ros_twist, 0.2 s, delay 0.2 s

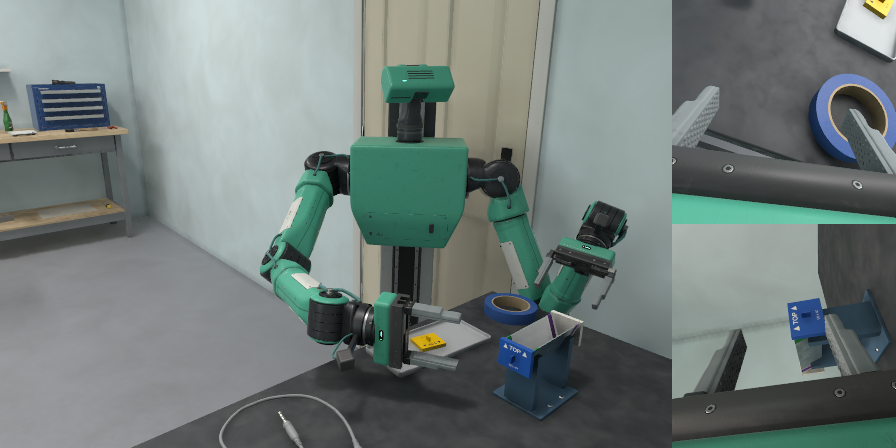R 815 101 924, 22 98 0, -1 0 -100, 71. L 470 358 871, 64 -47 -61, -52 -85 11, 110. Camera 1533 50 1327, -94 -17 -29, -18 98 -1

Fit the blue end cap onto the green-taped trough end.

right_twist: {linear: {x: 0.000, y: -0.001, z: 0.000}, angular: {x: 0.00, y: 0.00, z: 0.00}}
right_gripper: {position: 0.070}
left_twist: {linear: {x: 0.000, y: 0.000, z: 0.000}, angular: {x: 0.00, y: 0.00, z: 0.00}}
left_gripper: {position: 0.110}
